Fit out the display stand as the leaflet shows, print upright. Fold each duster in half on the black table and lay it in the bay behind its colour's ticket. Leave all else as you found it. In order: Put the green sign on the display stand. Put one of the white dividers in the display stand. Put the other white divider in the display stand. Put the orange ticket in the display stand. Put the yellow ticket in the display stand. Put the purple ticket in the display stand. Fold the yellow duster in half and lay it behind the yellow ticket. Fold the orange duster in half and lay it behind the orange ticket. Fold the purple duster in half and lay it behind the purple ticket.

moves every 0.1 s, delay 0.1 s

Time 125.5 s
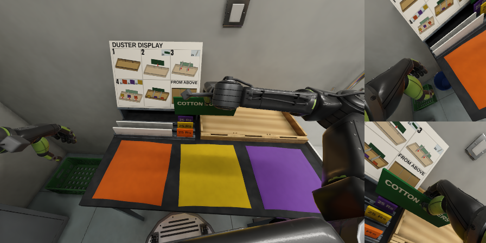C546 R531584358501595532503468595002t515543623i521560626m504559625r488564622l473566609e605551306 L403590305500600500496500400050t515486625i521421625m504421625r488420622l473418609e369548213 E492547

R554499496
R553500498
R550500504501500499500
R545501511
R539502520502500500500
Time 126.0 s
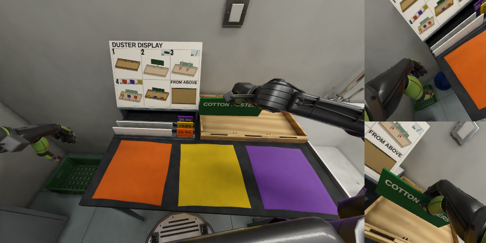C546 R559584358501594533502467594002t515543623i521560626m504559625r488564622l473566609e625552281 L403590305500600500496500400050t515486625i521421625m504421625r488420622l473418609e369548213 E492547

R533502528503500500500
R528503537504500500500
R524504543504500500500
R521504547504500500500e492501518
R520504548505501500500e489499522
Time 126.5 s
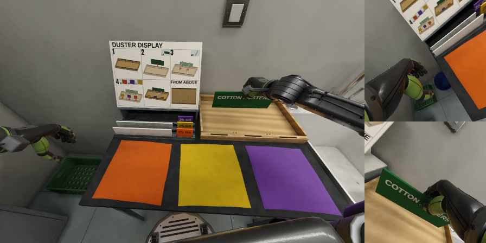C546 R577586375501593538502462593002t515543623i521560626m504559625r488564622l473566609e627553277 L403590305500600500496500400050t515486625i521421625m504421625r488420622l473418609e369548213 E492547

R520503548505501499500e487502523
R519503546505500499500
R514504540504500500500
R509504533503500500500
R505503526
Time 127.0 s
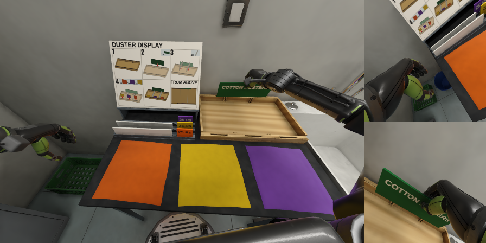C546 R587589400502590544502456590002t515543623i521560626m504559625r488564622l473566609e621554289 L403590305499600500496500400050t515486625i521421625m504421625r488420622l473418609e369548213 E492547

R502502520
R499500511
hold
hold
hold
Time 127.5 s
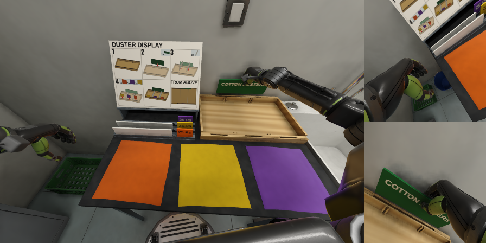C546 R589590409502589545502454589002t515543623i521560626m504559625r488564622l473566609e616555295 L403590305500600500496500400050t515486625i521421625m504421625r488420622l473418609e369548213 E492547

hold
R500499499
hold
hold
R499498499
hold
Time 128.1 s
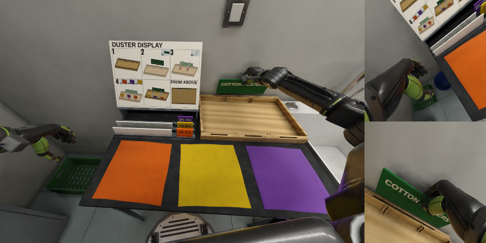C546 R589591409502589546502454589002t515543623i521560626m504559625r488564622l473566609e616555295 L403590305500600500496500400050t515486625i521421625m504421625r488420622l473418609e369548213 E492547

hold
hold
R502507499502499501500
R504514498503499502500
R504515498
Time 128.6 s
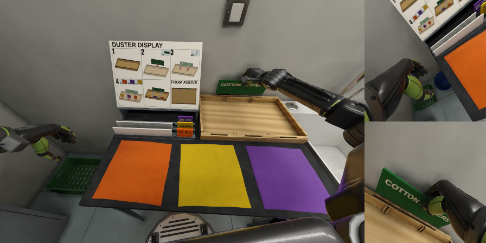C546 R589593409501588547502453588002t515543623i521560626m504559625r488564622l473566609e616556295 L403590305500600500496500400050t515486625i521421625m504421625r488420622l473418609e369548213 E492547

R502510500501500501500
R500507500500500501500
R500506500
R499503501502500500500
R500502502503500500500
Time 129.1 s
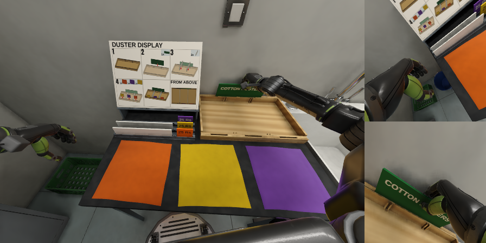C546 R590598410499588548502452588002t515543623i521560626m504559625r488564622l473566609e616559294 L403590305500600500496500400050t515486625i521421625m504421625r488420622l473418609e369548213 E492547

R500501502503500500500
R500501502503500500500
hold
Rt498501500i499500499m501500500
Rt498502500i499499499
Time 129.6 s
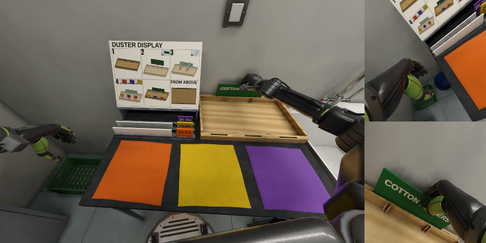C546 R590599411500586552502448586002t515543623i521560626m504560625r488564622l473566609e615561294 L403590305500600500496500400050t515486625i521421625m504421625r488420622l473418609e369548213 E492547

Rt498503500
hold
Rt500501500i500499500
Rt501499499i500501500m500501500r500501500l500501500
Rt501498499i500501500r500499500l500502500
Ri500501500m500501500r500497500
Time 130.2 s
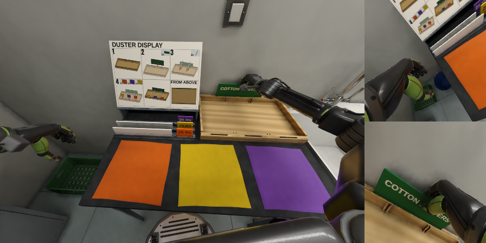C546 R590599411499586552502448586005t515541624i520562626m505561626r488564622l472567609e616561294 L403590305500600500496500400050t515486625i521421625m504421625r488420622l473418609e369548213 E492547

R500499499t500499500l500501500
Rl500497500
Ri500498500m500499500r500499500l500494500
Rr500499500l500495500
R500496498502501499500
R500493497503503499500l501497500
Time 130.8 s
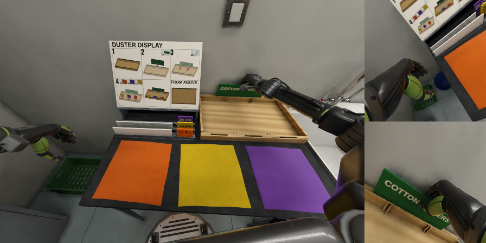C546 R590599411500585552502448585006t515540623i520561626m505561626r488561622l472564610e616561294 L403590305500600500496500400050t515486625i521421625m504421625r488420622l473418609e369548213 E492547

R500490497504503499500
R499487496504503499500l501496499e502498498
R500485495
R500485497l499500500
R500491498
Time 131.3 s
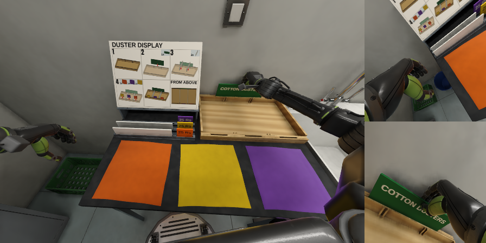C546 R590594410503583556505444582007t515540623i521561626m505561626r487562622l473561609e617561293 L403590305500600500496500400050t515486625i521421625m504421625r488420622l473418609e369548213 E492547

Rt500497500l500502500
R500499499t500496501m499499500l500501500
Rt500495501
hold
Rm500500499
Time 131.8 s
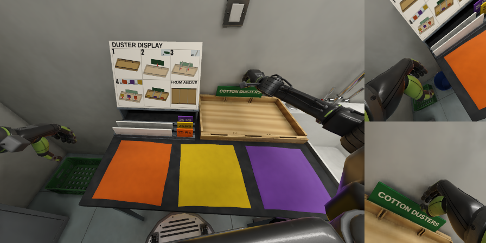C546 R590592410503583556505444582009t515536624i520561626m504560626r488561622l472562609e617560293 L403590305500600500496500400050t515486625i521421625m504421625r488420622l473418609e369548213 E492547

Rm500500499r500499500
hold
R501505500
R501511501
R500512501
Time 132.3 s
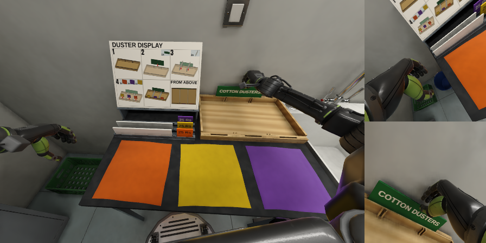C546 R590594410504583556505444583011t515534624i520561626m504560625r488560622l472562609e617561293 L403590305500600500496500400050t515486625i521421625m504421625r488420622l473418609e369548213 E492547

R500511500
R500510500
R500507499
hold
R500503499m500498500
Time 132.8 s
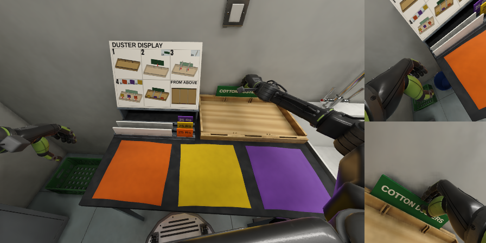C546 R590599411503582557505443582012t515534624i520561626m504562625r488560622l472562609e616564294 L403590305500600500496500400050t515486625i521421625m504421625r488420622l473418609e369548213 E492547

hold
Rm501497500
R500501499t500495500i501503500m501501500r500504500l500504500
R498494494495499500500
R494487488491499500500i500503500
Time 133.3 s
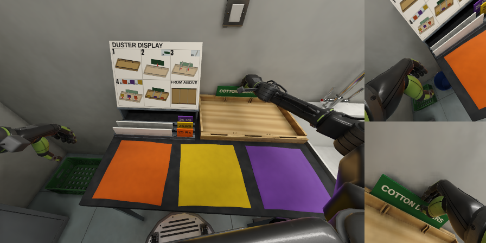C546 R590599411504583556505444583015t515532624i521562626m504563626r488562622l472565609e616564294 L403590305500600500496500400050t515486625i521421625m504421625r488420622l473418609e369548213 E492547

R487482478490500500500
R480485467490500501500m500501500
R475490459491499501500
R472495455492500500500e510492487
R470498454492500500500e507491491
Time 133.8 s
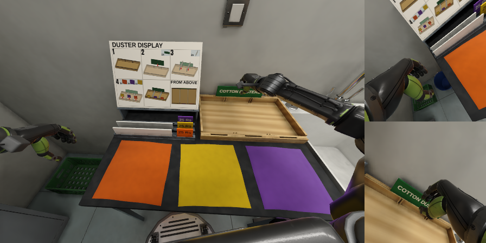C546 R580593395502591541504459591019t515530624i521564626m504564626r488564622l472566609e620557289 L403590305500600500496500400050t515486625i521421625m504421625r488420622l473418609e369548213 E492547

R469499455492500501500
R469499456492500501500
R468499458492500500500
R465499462493500500500
R462499467494500501500
